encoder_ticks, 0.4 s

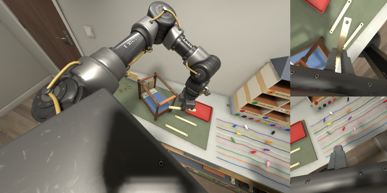R joints 117 55 -126 138 -58 -33 -20, 489 -321 1095, 57 6 -82, 9 -100 -1, 0. L joints 101 15 -117 107 -64 4 -52, 478 126 1001, -1 0 -100, -79 -62 1, 13. Torso joints 844. Base. Head 46 53. Camera 102 53 1531, 42 43 -80, 72 -69 0
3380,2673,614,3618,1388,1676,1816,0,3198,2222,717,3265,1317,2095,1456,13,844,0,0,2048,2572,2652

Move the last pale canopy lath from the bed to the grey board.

3380,2673,614,3618,1388,1676,1816,0,3073,2151,655,3145,1394,2011,1234,0,844,0,0,2048,2572,2652
